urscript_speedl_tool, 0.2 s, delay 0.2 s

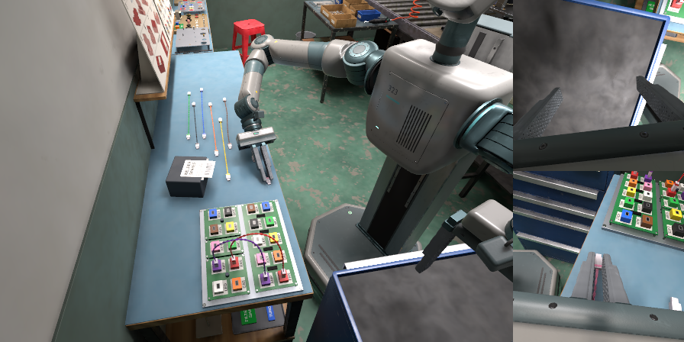R 31 692 679, 27 57 -78, -95 0 -33, 13. L 308 446 171, 0 100 0, -47 0 88, 128. Base. Camera 1509, -1 70 72, 100 1 0

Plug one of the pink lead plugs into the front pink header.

speedl(in_tool([0.079, 0.026, -0.016, -0.02, -0.13, -0.18]), a=5) # right
rq_move(255) # right
speedl(in_tool([0.000, 0.000, 0.000, 0.00, 0.00, 0.00]), a=5) # left
rq_move(0) # left
set_base([0.000, 0.000, 0.00])
